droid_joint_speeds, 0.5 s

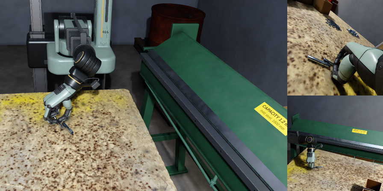R joints 0 97 101 101 -38 -81 74, 711 -113 895, 8 -4 -100, 31 -95 7, 0, tips 18 37 106, 19 53 108, 7 44 63, -10 43 56. Torso joints 503. Camera 1639 -140 1544, -82 29 -49, 27 96 10

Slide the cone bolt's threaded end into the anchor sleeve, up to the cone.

[-0.01, 0.07, 0.009, 0.009, 0.07, 0.07, 0.07, 0.99, 0.000, 0.000, 0.000, 0.000, 0.000, 0.000, 0.000, 0.000, 0.000, 0.000, 0.000, 0.000, 0.000]
